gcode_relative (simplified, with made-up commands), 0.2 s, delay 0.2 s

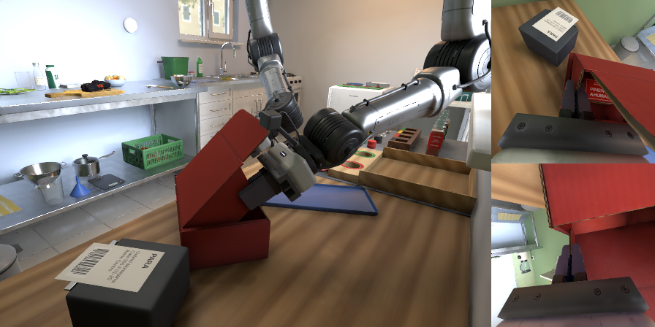R 234 -96 124, 66 -50 -56, 61 79 2, 3. L 359 68 125, 66 -50 -56, -59 -81 2, 3. Camera 706 319 346, -75 -56 -36, -61 79 3

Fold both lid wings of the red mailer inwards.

T1 G91 G1 X0.0 Y-0.1 Z0.0 A0.0 B0.0 C0.0 S23.6
T2 G91 G1 X0.0 Y-0.1 Z0.0 A0.0 B0.0 C0.0 S4.6
